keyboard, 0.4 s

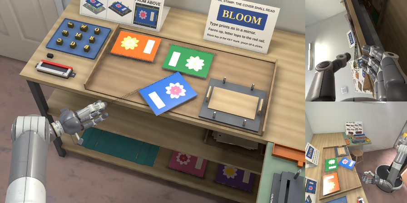R -224 1282 905, 85 0 52, -20 93 31, 30, tips 0 -28 176, 30 25 178, 0 26 178, -30 25 178. Base. Camera 1303, -1 81 59, 100 1 0

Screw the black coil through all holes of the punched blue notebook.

> i2 j1 x14 thumb 0 10 0 index 0 -8 1 middle 0 -8 0 ring 0 -9 0
